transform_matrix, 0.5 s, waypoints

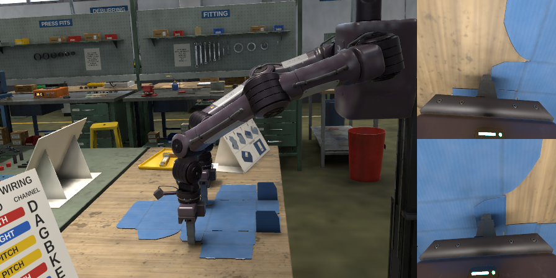R 582 -78 22, 0 0 -100, 1 -100 0, 0. L 578 217 15, 0 0 -100, 1 -100 0, 0. Base. Camera 348 1326 575, 14 -96 -23, -99 -14 -5
right matrix: 1.000 0.011 -0.001 0.582 0.011 -1.000 -0.004 -0.078 -0.001 0.004 -1.000 0.022; gripper: 0.000
left matrix: 1.000 0.008 0.002 0.578 0.008 -1.000 0.004 0.217 0.002 -0.004 -1.000 0.015; gripper: 0.000
base: 0.000 0.000 0.000

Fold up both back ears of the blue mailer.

right matrix: 1.000 0.012 0.003 0.581 0.012 -1.000 -0.001 -0.079 0.003 0.001 -1.000 0.015
left matrix: 1.000 0.007 0.000 0.578 0.007 -1.000 0.004 0.212 0.001 -0.004 -1.000 0.020
